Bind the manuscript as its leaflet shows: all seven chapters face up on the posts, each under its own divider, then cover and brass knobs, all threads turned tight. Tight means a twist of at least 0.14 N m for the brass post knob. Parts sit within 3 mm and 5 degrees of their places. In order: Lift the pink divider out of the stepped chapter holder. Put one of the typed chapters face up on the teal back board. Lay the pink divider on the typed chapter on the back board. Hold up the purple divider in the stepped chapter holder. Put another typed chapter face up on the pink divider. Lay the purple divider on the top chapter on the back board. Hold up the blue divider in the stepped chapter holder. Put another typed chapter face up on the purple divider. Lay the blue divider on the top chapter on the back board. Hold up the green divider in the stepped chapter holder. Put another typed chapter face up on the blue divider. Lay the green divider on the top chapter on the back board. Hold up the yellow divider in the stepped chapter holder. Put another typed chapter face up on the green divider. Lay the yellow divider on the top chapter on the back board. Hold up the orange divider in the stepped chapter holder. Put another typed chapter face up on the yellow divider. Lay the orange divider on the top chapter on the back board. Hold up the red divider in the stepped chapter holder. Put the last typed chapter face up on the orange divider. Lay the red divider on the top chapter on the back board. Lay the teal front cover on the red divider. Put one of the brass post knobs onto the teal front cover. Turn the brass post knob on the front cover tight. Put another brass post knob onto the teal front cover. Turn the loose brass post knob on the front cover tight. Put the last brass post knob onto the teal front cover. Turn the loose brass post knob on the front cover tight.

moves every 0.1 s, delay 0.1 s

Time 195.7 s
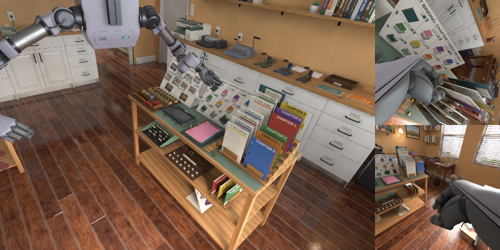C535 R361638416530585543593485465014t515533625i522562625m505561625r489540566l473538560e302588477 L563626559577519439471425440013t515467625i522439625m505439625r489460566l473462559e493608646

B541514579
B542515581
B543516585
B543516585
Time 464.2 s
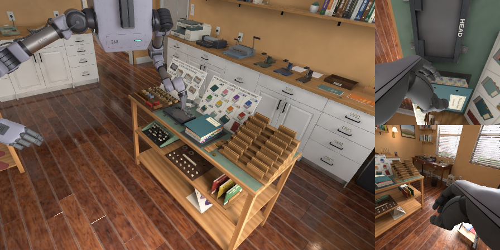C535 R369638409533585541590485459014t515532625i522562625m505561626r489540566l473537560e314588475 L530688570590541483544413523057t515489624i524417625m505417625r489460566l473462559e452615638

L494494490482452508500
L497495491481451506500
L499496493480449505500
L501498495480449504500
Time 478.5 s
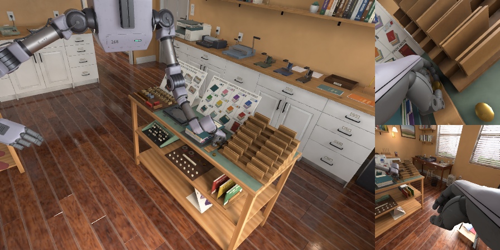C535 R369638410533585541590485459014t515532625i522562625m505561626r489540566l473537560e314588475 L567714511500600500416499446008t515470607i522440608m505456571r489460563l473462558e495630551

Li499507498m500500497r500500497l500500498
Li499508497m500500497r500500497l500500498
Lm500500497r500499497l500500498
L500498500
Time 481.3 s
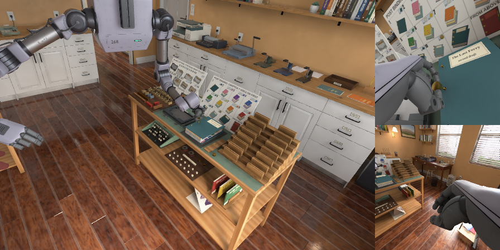C535 R370638409533585541590485459014t515532625i522562625m505561626r489540566l473537560e314588475 L537698558499600501453501412007t515470608i522440609m505455562r488458556l472460551e470638595

L504508498
L501507499
L500506500
L500505501499500500500
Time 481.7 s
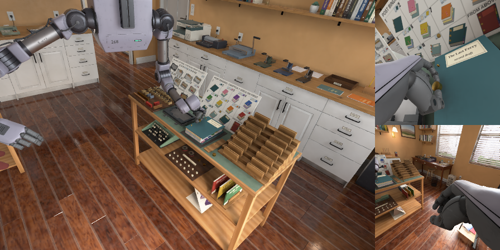C535 R370638409533585541590485459014t515532625i522562625m505561626r489540566l473537560e314588475 L538701557499600501453501412007t515470608i522440609m505455562r488458556l472460551e472638593

L500503500
hold
hold
hold
L501501500500524500500t503487495i499511494m500500501
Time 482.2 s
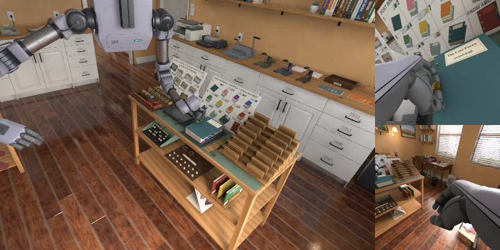C535 R369638410533585541590485459014t515532625i522562625m505561626r489540566l473537560e314588475 L538702557500600500453500412008t515471608i522441609m505455562r488458556l472460551e472638593

L502501500500549500500t503485494i499513493l500499500
L502500500500562500500t504484493i499513493
L502500501500562500500r500499500
L502500501499563500500
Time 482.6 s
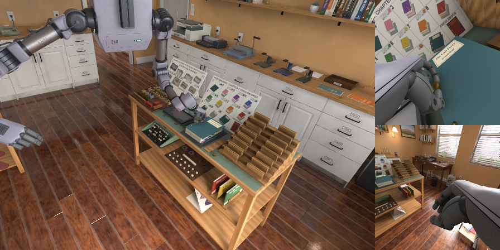C535 R369638409533585541590485460014t515532625i522562625m505561626r489540566l473537560e314588475 L538703557499600501420500440006t515470608i522442608m505455563r488458556l472460551e465636604

L502499501499563500500
L502499501499562500500
L502499500499562500500
L503499500498556500500
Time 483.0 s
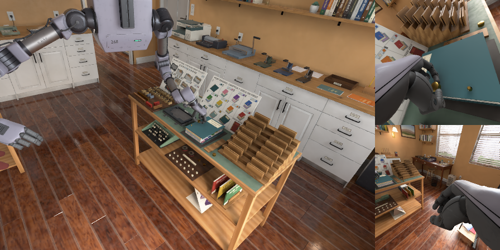C535 R369638409533585541590485460014t515532625i522562625m505561626r489540566l473537560e314588475 L538703556500600502407499536006t517470608i522443608m505455563r488457556l472460551e469627625

R501500500 L503499500498551500500
L503499499499548500500
L502499499499548500500
L502500499500546501500t500485494i499511494m500500499
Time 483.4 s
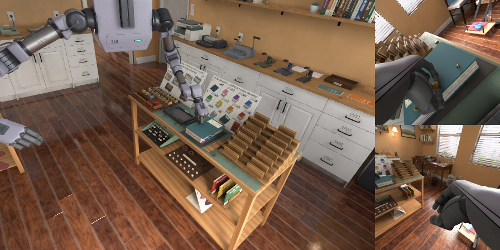C535 R369638410532585541590485460014t515532625i522562625m505561626r489540566l473537560e314588475 L538703556501600501457500590005t517469608i522443608m505455563r488457556l472460551e486617636

L502500498500548501500
L501499498500551501500
L501499497500553501500
L501499496500557501500
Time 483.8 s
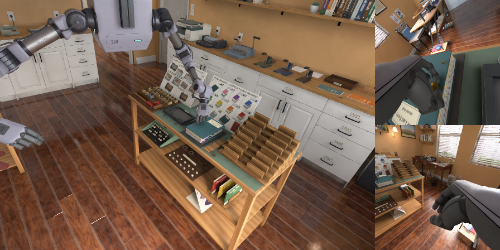C535 R369638410532585541590485460014t515532625i522562625m505561626r489540566l473537560e314588475 L538703556502600501524499597005t515469607i522443608m505455562r488457556l472460551e506611635

L500499496499551502500
L500499496499530502500
L500499496500511501500t501491497i499507497
Lt500499499i500502499
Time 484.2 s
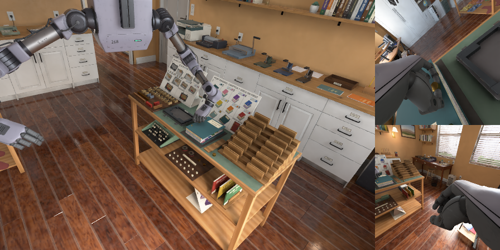C535 R370638410533585541590485460014t515532625i522562625m505561626r489540566l473537560e314588475 L538703556501600499578500563005t515469608i522443608m505455562r488457556l472460551e512616623

Lt500501500i500500499
L501499497i500499499
L502498498500490501500t500499500i500501500
L502496499500467500500i500501500
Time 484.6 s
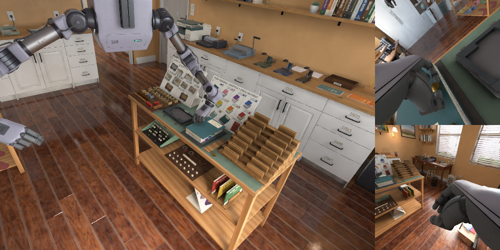C535 R369638410533585541590485459014t515532625i522562625m505561626r489540566l473537560e314588475 L538703556501600499579500561008t516471608i522441608m505455562r488457556l472460551e512617622

L502495500501450500500t499502499i500498499
L502495501500447500500t500506499i501492499m500501503r500501502l500501502
L502497500499448500500t500508500i501489498m500502507r500501505l500501504
L501497499498452499500t500504501i501490499m500502507r500501505l500501504
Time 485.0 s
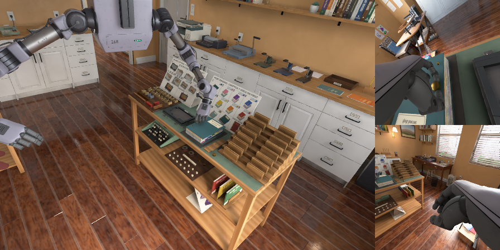C535 R369638410533585541590485459014t515532625i522562625m505561626r489540566l473537560e314588475 L539702557501600501531498595013t515474607i522436610m505455563r488457556l472460551e509610634

L499499500499454499500i500495500m500500506r500501505l500501505
L498500500500454499500i500500501m500499505r500501504l500501504
L499501500500453499500i500502501m500499504r500502504l500501503
L500501500500452499500l500501502
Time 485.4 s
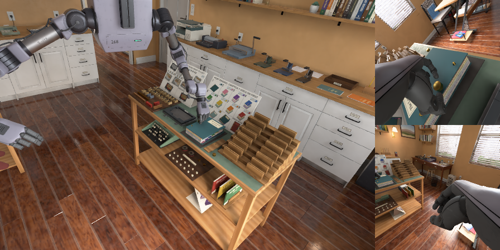C535 R369638410533585541590485459014t515532625i522562625m505561626r489540566l473537560e314588475 L539701556500600501465499594020t515478608i523428609m505457572r489459563l473461557e491614638

L499501501500449499500i500501500
L499501501501443499500r500500501
L499501501501438499500
L500500500501438499500
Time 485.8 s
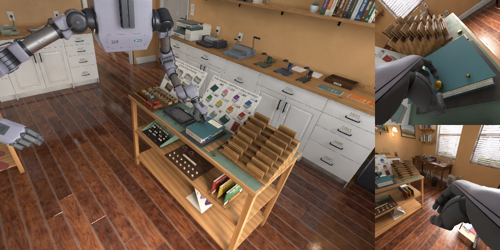C535 R369638410533585541590485459014t515532625i522562625m505561626r489540566l473537560e314588475 L538701557499600500411499545020t515478608i523430610m505456574r489460566l473462559e472624630

L499500500501438499500t501497500i500503500
L499501500502438499500t501497499i500503499r500500499
L498502499502441500500t500499500i500501500r500500499
L499501499502450500500i500502500r500499500
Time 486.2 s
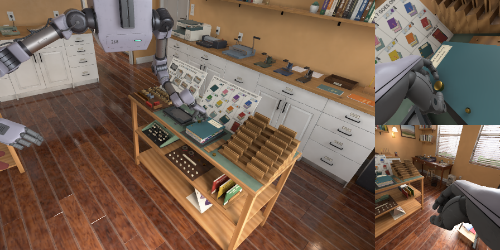C535 R369638410533585541590485459014t515532625i522562625m505561626r489540566l473537560e314588475 L538701557500600499409499459016t516475608i523432609m505456574r489460566l473462559e464634609

L499501500502461501500t500495499i499507498m500500498r500500499l500500499
L499501500502472501500t500499500i500501500m500500501r500500501l500500501
L499500500502483501500t500497499i500502499m500501500r500501500l500500499
L499500500501492501500t500501501i500500502m500500501r500500501l500500501
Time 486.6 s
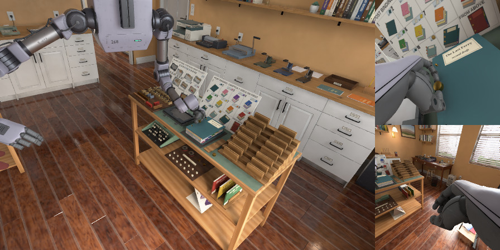C535 R370638409533585541590485459014t515532625i522562625m505561626r489540566l473537560e314588475 L538702557500600500446500416011t516473608i522436608m505456573r489460565l473462559e470638595

Lt500498501i500504501
Lt500496501i500504501
Lt500495500i500505500
Lt500498499i500502499
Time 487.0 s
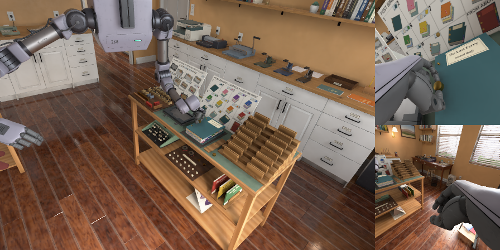C535 R369638410533585541590485460014t515532625i522562625m505561626r489540566l473537560e314588475 L538702557499600500453500412010t516472609i522437610m505456574r489460566l473462560e471638593

Lt501493496i499508495m500500498r500500498l500500498
L500500500500513500500t502488494i499512492m500500497r500500497
L500500501500536500500t502486493i499514492m500500497r500500497l500500497
L501500502500554500500t502486494i499515492m500500497r500500497
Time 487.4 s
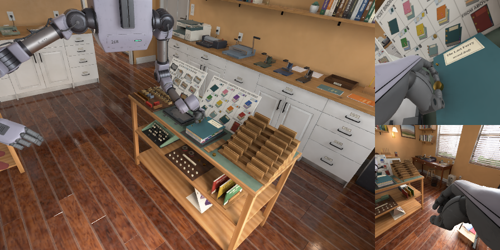C535 R370638409533585541590485460014t515532625i522562625m505561626r489540566l473537560e314588475 L538702557499600500447500415007t515470608i522439609m505456572r489460564l473462558e470638595

L501500502500560500500m500500497r500500497l500500498
L502500502499562500500m500500497r500500497l500500498
L502500501499561500500m500500497r500500497l500500498
L502500500499563500500
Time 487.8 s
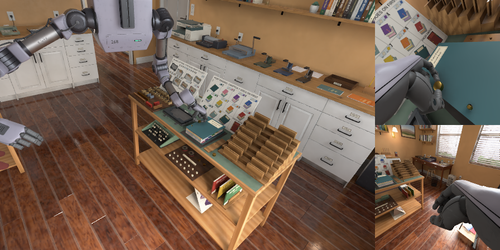C535 R369638409533585541590485460014t515532625i522562625m505561626r489540566l473537560e314588475 L539702557499600501400499493007t515470608i522439609m505456568r489460560l473462555e464632613

L502500500499561500500m500500497r500499497l500499498
L501500500499558500500
L501500500499552500500m500500497l500499498
L501500500499547500500m500499498r500499499l500499498
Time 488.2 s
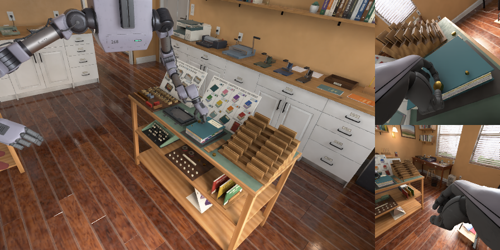C535 R370638409533585541590485460014t515532625i522562625m505561626r489540566l473537560e314588475 L539702556500600501423500564007t514470608i522439609m505456565r488459557l473462553e476622632

L501500499500545500500
L501500499500546501500
L501500499500547501500
L501500499500548501500
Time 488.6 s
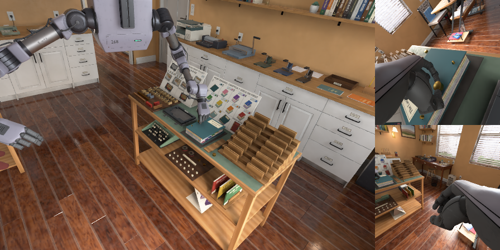C535 R369638410533585541590485460014t515532625i522562625m505561626r489540566l473537560e314588475 L539702556501600500487500599008t514470608i522439609m505455563r488458556l472461551e495614637

L500500499500549501500
L499500498500552501500
L499500498500558501500t503486494i499514492r500499499l500499499
L499500498500546501500t502493498i500507497
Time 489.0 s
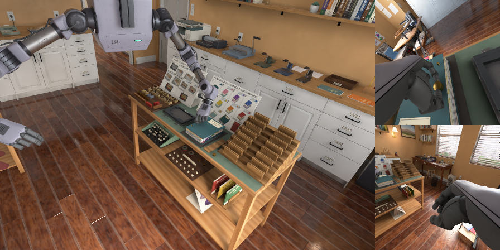C535 R370638410533585541590485460014t515532625i522562625m505561626r489540566l473537560e314588475 L539702555501600500556500583008t515470608i522439609m505455563r488458556l472461551e511612630

L500500499500523501500t500501500i500501500r500501500l500501500
L500499500i500499500r500501501l500501501
Lt499499500i500501500
L500499501501484500500t500499500i500500499
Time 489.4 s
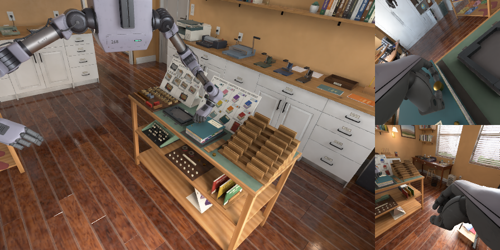C535 R369638410533585541590485460014t515532625i522562625m505561626r489540566l473537560e314588475 L539702555500600499579500561010t515472609i522438610m505455563r488458556l472461551e513617621

L500499502501460500500t500500499
L499498504500446500500t500504500i501496499
L499499503499447500500t500508501i501491500m500501504r500501503l500501503
L500499501499450499500t501506500i501491500m500502507r500501505l500501505
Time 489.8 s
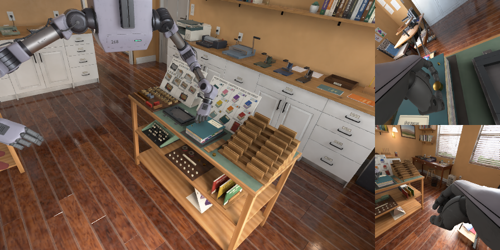C535 R369638410533585541590485459014t515532625i522562625m505561626r489540566l473537560e314588475 L539701556500600501535499594013t515474608i523435609m505455563r488458556l472461552e511611631

L500499500499451499500t501502499i501496500m500502507r500502506l500502505
L499499500499453499500t501500499m500500506r500501506l500501504
L499500500499453499500i500501500m500499504l500500503
L499500500499453499500m500499503r500500503
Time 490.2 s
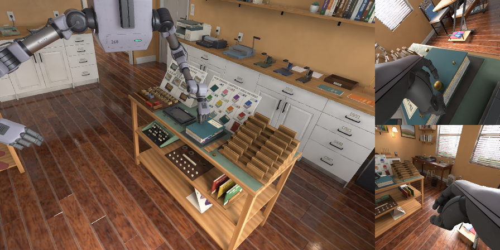C535 R369638410533585541590485459014t515532625i522562625m505561626r489540566l473537560e314588475 L539701556500600501467499594020t516478608i523429609m505457572r489460564l473463558e495613638

L499501500500452499500
L498501500500448499500
L499500500500443498500
L499500500501439498500
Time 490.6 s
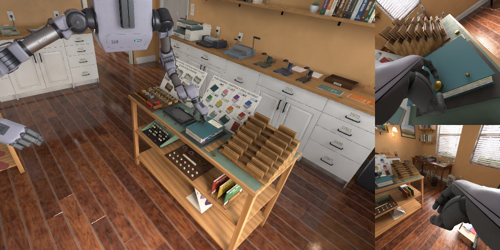C535 R369638410533585541590485459014t515532625i522562625m505561626r489540566l473537560e314588475 L539701557499600500413499550020t516478608i523429609m505456574r489460566l473462559e475622632

L499500500501437499500t500499500i500501500
L499500499501438499500
L499500499501439499500t500495499i500504499m500500499r500500499
L499501499501443500500t500498500i500502500m500500501r500499500
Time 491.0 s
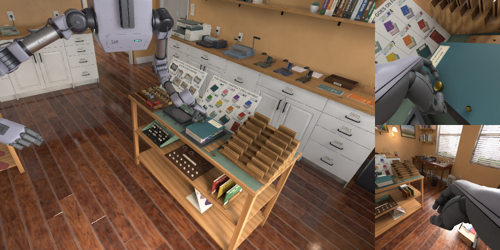C535 R369638410533585541590485459014t515532625i522562625m505561626r489540566l473537560e314588475 L538701557499600500407499465019t516477608i523430609m505456574r489460566l473462559e464633613

L499501499501452500500t500498500i500502500m500501500
L499500500502464500500t500493499i499507498m500500498r500500498l500500498
L499500500502475500500t500500501i500501501m500499500r500501500l500500501
L499500499501485501500t500499501i500503501m500500501l500500501
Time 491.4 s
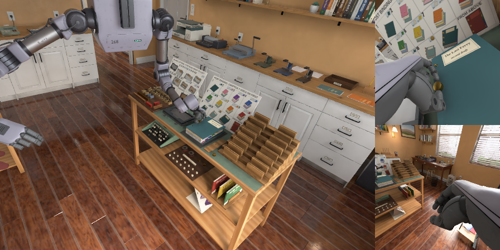C535 R369638410533585541590485460014t515532625i522562625m505561626r489540566l473537560e314588475 L538702557500600500445500417010t516472607i522436608m505457573r489460565l473462558e469638596

Lt500504501i500503502
L500500500500498500500i500505500
Lt500498499i500502499
Lt501491497i500506496m500500498r500499498l500500498
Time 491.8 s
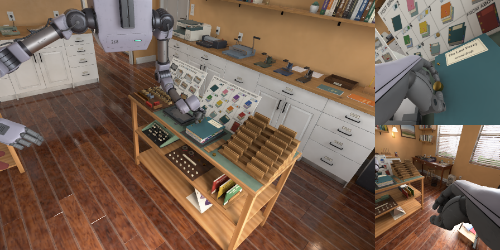C535 R370638410533585541590485460014t515532625i522562625m505561626r489540566l473537560e314588475 L538702557500600500453500412012t516475609i522438610m505457574r489460566l473462560e472638593

Lt501486495i499511493m500500497r500500497
L500500500500502500500t501487495i499513493m500500497r500500497l500500497
L500500501500520500500t501487495i499513493m500500497r500500497
L500500502500544500500t502488496i499513494m500500497r500500497l500500498
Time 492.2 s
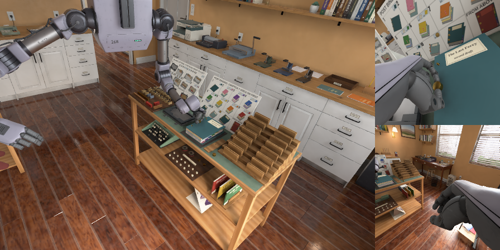C535 R370638409533585541590485459014t515532625i522562625m505561626r489540566l473537560e314588475 L538702556500600500450500414007t515469607i522439609m505457571r489460563l473462557e472638593

L501500502500558500500t502491497i499510495m500500497r500500497l500500498
L502500502500561500500t502490496i499512494m500500497r500499497l500500498
L502500501500561500500t502488494i499513493m500500497r500499497l500499498
L502500501500563499500t503486494m500500497l500499498
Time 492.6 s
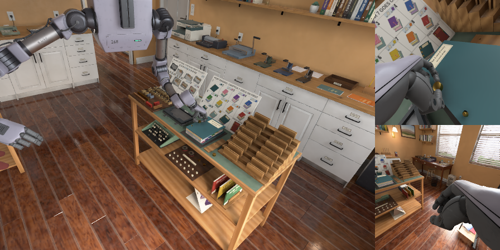C535 R369638409533585541590485460014t515532625i522562625m505561626r489540566l473537560e314588475 L539702557499600501403499477007t515470608i522440609m505457567r488459559l473462554e465634609

L502500500499562500500m500500497r500499498l500499498
L502500500499562500500l500499498
L502500500499557500500
L502500499499552500500m500499499r500499499l500499499
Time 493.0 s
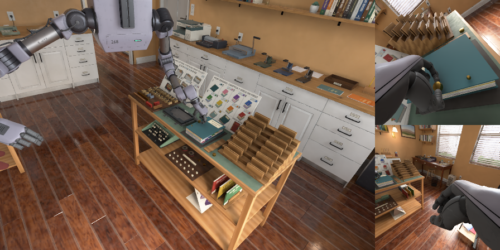C535 R369638410533585541590485460014t515532625i522562625m505561626r489540566l473537560e314588475 L539702556501600501420500560007t515470608i522440609m505457564r488458556l472461552e473624629

L502500499499548501500
L502500499500547501500
L502500499500546500500
L501500499500547501500
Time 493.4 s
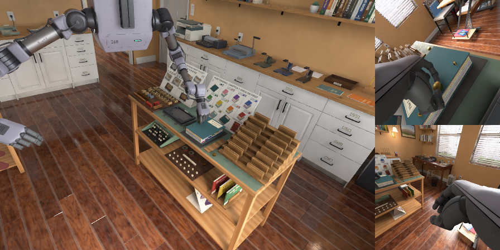C535 R369638410533585541590485460014t515532625i522562625m505561626r489540566l473537560e314588475 L539702556501600501478500598007t515470608i522440609m505456563r488457555l472460551e491615637

L501500498500549501500
L501500498500553501500
L500500498500556501500
L500500498500554501500t501490497i499509496
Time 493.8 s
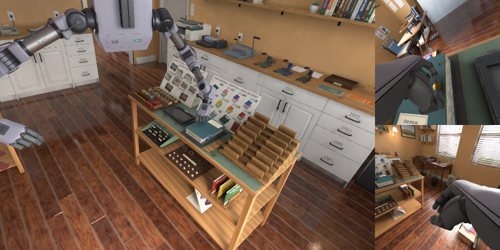C535 R369638410533585541590485460014t515532625i522562625m505561626r489540566l473537560e314588475 L539702555502600500548499588007t516470607i522439609m505456563r488457555l472460551e510611632

L500499498500535501500t501497499i500503499
L500499498500514501500t500501500i500499500
hold
L500499499501494501500t500499500i500501500
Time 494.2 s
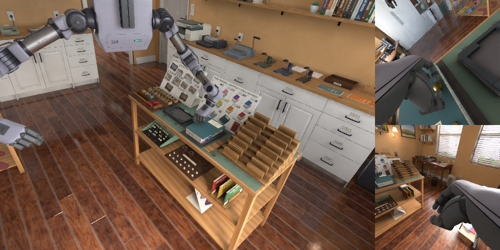C535 R370638410533585541590485460014t515532625i522562625m505561626r489540566l473537560e314588475 L539702555501600499580500561010t516472608i522438609m505456563r488457555l472460551e513617622

L501499500501472500500i500501500
L501499502500451500500t500502499i500498499
L500499503500446500500t500506500i501493499m500500502r500501502l500501501
L500499502499448500500t500508500i501491499m500501506r500501505l500501504
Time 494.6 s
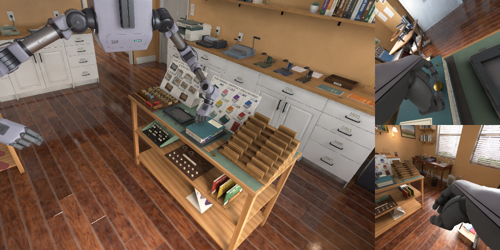C535 R369638410533585541590485459014t515532625i522562625m505561626r489540566l473537560e314588475 L539701556500600501544499590012t516473608i522437609m505456563r488457556l472460551e512612629

L500500500499450499500t500504500i501493500m500500506r500501506l500501504
L499500501499452499500i500497501m500500506r500501506l500501505
L498499500499454499500t500499500i500500501m500500505r500501505l500501504
L499500500499454499500t500499501r500501504l500501504
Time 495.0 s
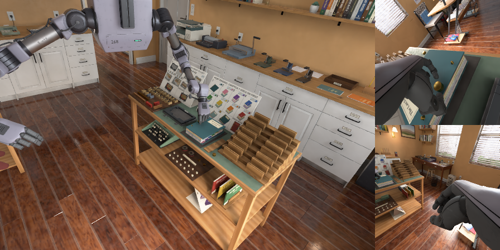C535 R369638410533585541590485459014t515532625i522562625m505561626r489540566l473537560e314588475 L539701556500600501476499597021t516478608i523429609m505456571r489459563l473462557e497612638

L499501501500452499500i500501500m500500502
L499501501501450499500m500500501
L499500500501445498500m500500501
L499500500501441498500
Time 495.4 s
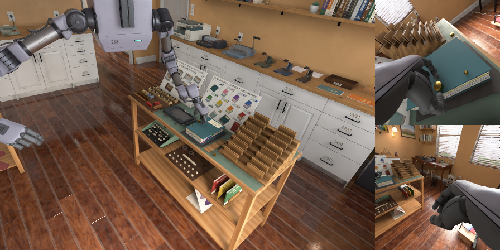C535 R369638410533585541590485459014t515532625i522562625m505561626r489540566l473537560e314588475 L539701556499600501419499558020t516477609i523430609m505456574r489460566l473462560e477621633

L499500500501437499500
L499500500501437499500t500498500i500503500
L499501500501437499500t500498499i500503499
L498501500501441499500t500500499i500501500
